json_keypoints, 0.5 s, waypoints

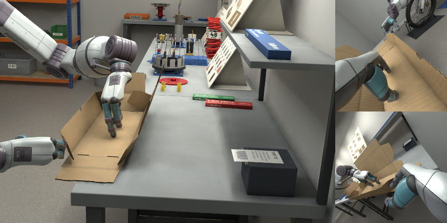R 525 -255 787, 2 95 -31, 100 -2 1, 21, tips 21 29 153, 23 87 155, 9 54 93. L 660 -7 763, 12 -1 -99, 3 100 0, 44, tips 21 -14 153, 21 -102 155, 8 -54 93. Base. Camera 867 -1323 1221, -3 96 -29, 100 5 4
{"right": {"points": [522.6, -368.6, 824.8, 504.4, -254.2, 787.3, 545.3, -254.9, 787.6], "thumb": [21.2, 29.1, 153.2], "index": [22.5, 86.5, 154.5], "middle": [8.7, 54.3, 93.0]}, "left": {"points": [645.3, -6.2, 882.4, 661.0, 25.0, 763.2, 659.0, -39.1, 763.4], "thumb": [21.2, -13.6, 153.3], "index": [21.4, -101.7, 154.7], "middle": [8.4, -54.4, 92.7]}, "base": [0.0, 0.0, 0.000]}

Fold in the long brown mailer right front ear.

{"right": {"points": [553.6, -317.2, 823.2, 540.4, -202.9, 785.6, 571.8, -203.7, 785.4], "thumb": [22.3, 37.7, 152.2], "index": [23.8, 78.2, 153.5], "middle": [8.6, 54.0, 92.1]}, "left": {"points": [646.7, -4.9, 867.4, 661.3, 26.6, 748.0, 659.6, -38.5, 748.3], "thumb": [24.9, -14.5, 153.9], "index": [21.3, -104.9, 154.9], "middle": [8.6, -54.2, 92.8]}}
